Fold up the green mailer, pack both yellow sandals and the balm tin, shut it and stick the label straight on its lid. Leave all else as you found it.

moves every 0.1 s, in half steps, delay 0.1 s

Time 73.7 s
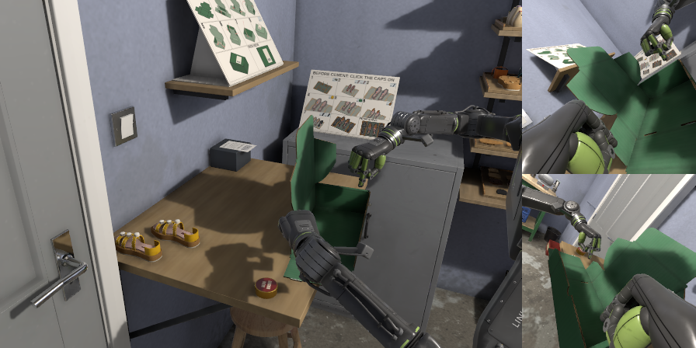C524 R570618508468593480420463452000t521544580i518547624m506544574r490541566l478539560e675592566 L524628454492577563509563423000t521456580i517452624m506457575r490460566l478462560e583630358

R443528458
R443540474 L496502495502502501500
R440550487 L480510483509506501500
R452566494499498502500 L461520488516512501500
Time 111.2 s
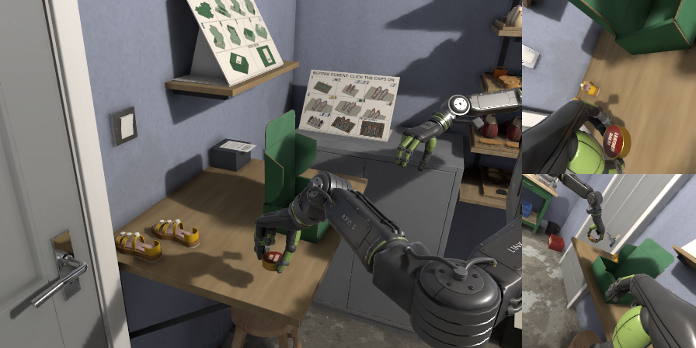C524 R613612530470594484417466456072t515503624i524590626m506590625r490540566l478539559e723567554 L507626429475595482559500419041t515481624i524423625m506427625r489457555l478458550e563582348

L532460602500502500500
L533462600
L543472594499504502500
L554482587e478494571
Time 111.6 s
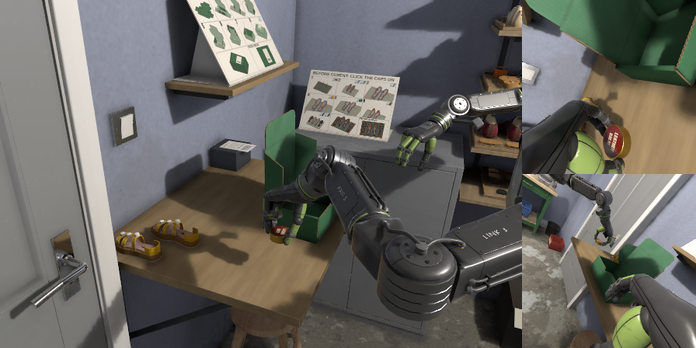C524 R613612530470594484417466456072t515503624i524590626m506590625r490540566l478539559e723567554 L512619448475595482558500419041t515481624i524423625m506427625r489457555l478458550e555582364

L565490582500502500500
L573494580503502499500
L578500579501504498500
L576500579500504500500
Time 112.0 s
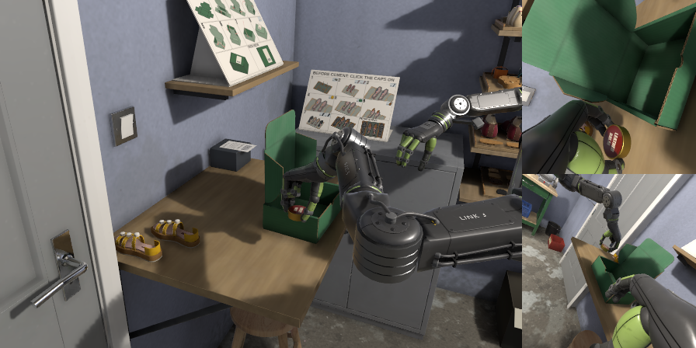C524 R613612530470594484417466456072t515503624i524590626m506590625r490540566l478539559e723567554 L524616466474595483557500418041t515481624i524423625m506427625r489457555l478458550e550580380

L576500579e498500576
L571500576500502500500
L536504567
L493510557500502500500
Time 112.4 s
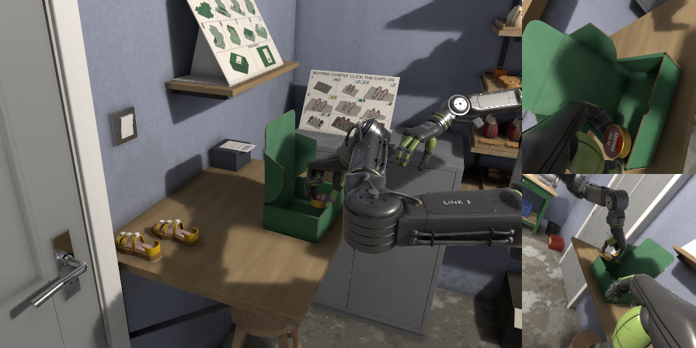C524 R613612530470594484417466456072t515503624i524590626m506590625r490540566l478539559e723567554 L540617483474595483555500416041t515481624i524423625m506427625r489457555l478458550e550580399

L448518543500504500500
L425520531t502486497
L446512516502502501500
L482502506
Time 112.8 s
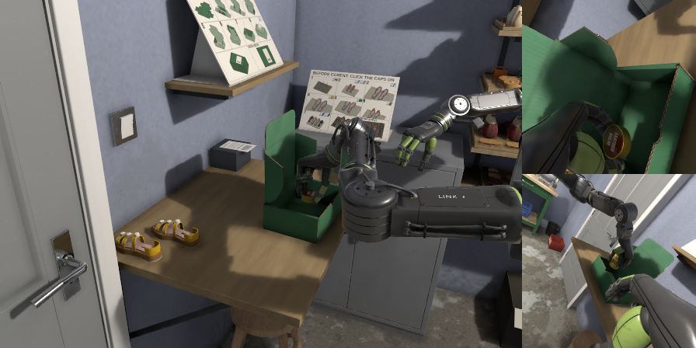C524 R613612530470594484417466456072t515503624i524590626m506590625r490540566l478539559e723567554 L531620493474595483553499415041t515481624i524423625m506427625r489457555l478458550e551582406

hold
hold
hold
hold
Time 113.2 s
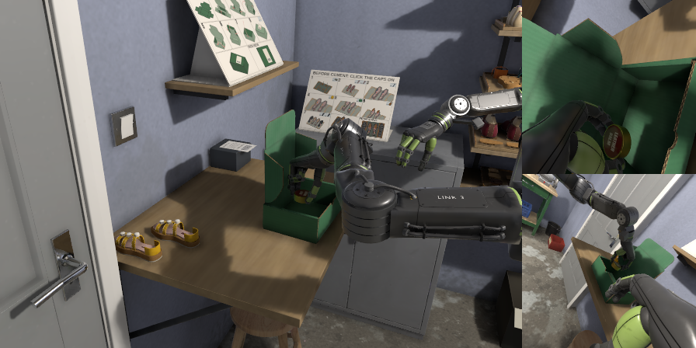C524 R613612530470594484417466456072t515503624i524590626m506590625r490540566l478539559e724567554 L528620494473595484553500415041t516481624i524422625m506427625r489457555l478458550e551582406

L491536495
L482568491
L485572491e502534485
L489556495
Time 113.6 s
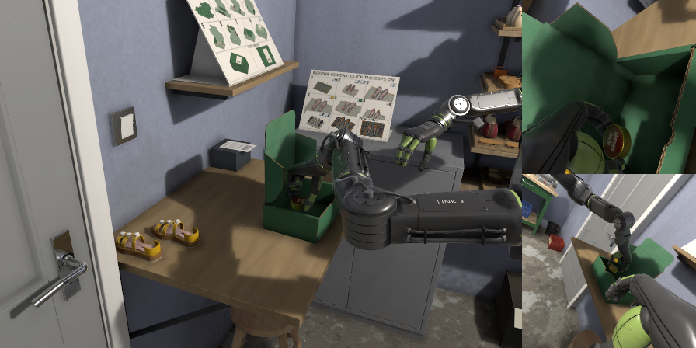C524 R613612530470594484417466456072t515503624i524590626m506590625r490540566l478539559e723567554 L526627493474595483553500415041t516481624i524422625m506427625r489457555l478458550e551586405

L492548498
L496542500
L500526500
hold
